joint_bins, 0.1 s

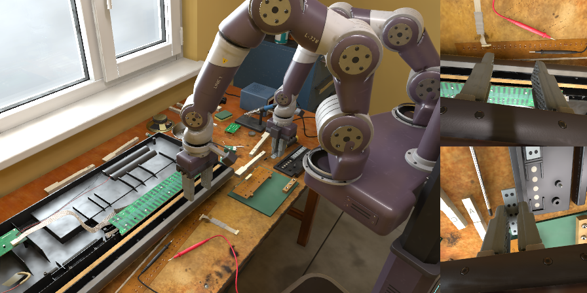R joints -24 42 38 84 1 17 -79, 404 -35 816, -1 0 -100, -98 -20 1, 15. L joints 43 7 44 104 0 24 -33, 286 400 948, 0 0 -100, -17 98 0, 50. Torso joints 754. Base. Camera -272 793 1553, 63 -52 -57, -62 -79 4

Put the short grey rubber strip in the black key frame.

130 129 128 127 128 128 126 31 128 128 128 128 128 128 128 137 128 128 128 128
